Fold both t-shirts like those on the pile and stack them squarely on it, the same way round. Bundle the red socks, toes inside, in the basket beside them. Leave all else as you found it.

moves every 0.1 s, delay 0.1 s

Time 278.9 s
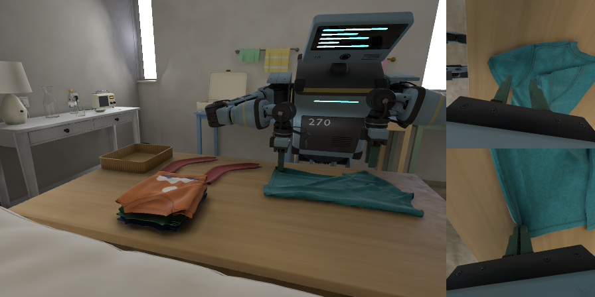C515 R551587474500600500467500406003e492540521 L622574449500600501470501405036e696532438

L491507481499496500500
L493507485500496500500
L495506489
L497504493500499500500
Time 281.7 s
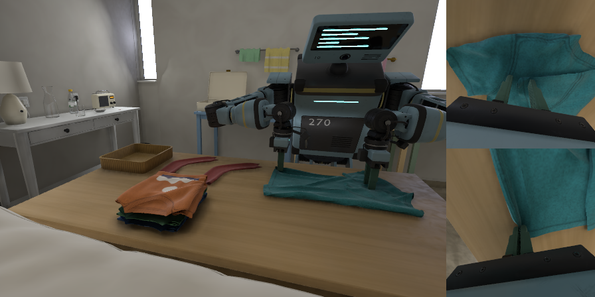C515 R551587474500600500467500406003e492540521 L618589439500600500478500402033e694539438

L500501500500500500496
L500501499500500500493
L500501498500500500492
L499501497
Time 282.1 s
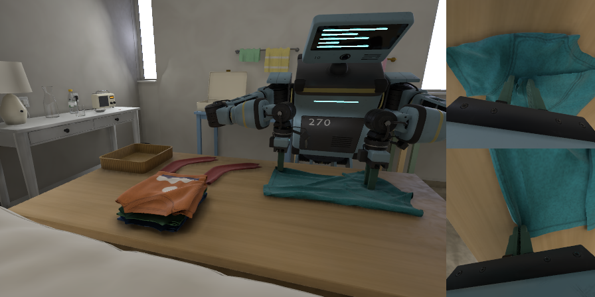C515 R551587474500600500467500406003e492540521 L618589439500600500478499402022e694539438

L499501497500500500497
hold
L500501498500500500494
L499501497
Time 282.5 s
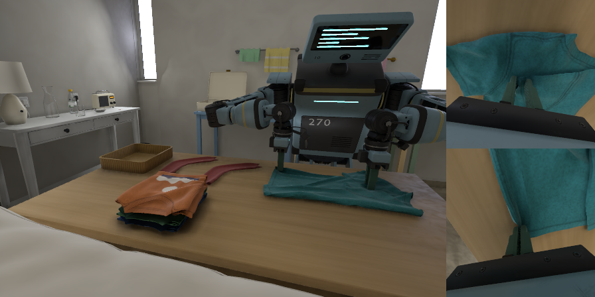C515 R551587474500600500467500406003e492540521 L618589438500600499478499403013e694539438

L499501497500500500496
hold
L500501498500500500497
L500501497
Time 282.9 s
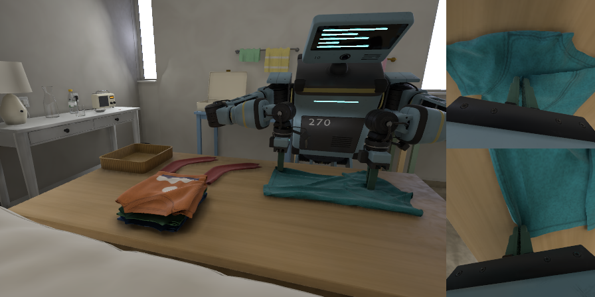C515 R551587474500600500467500406003e492540521 L617589437500600499478499403007e694539438

L500502497
L499501497
hold
L500502499
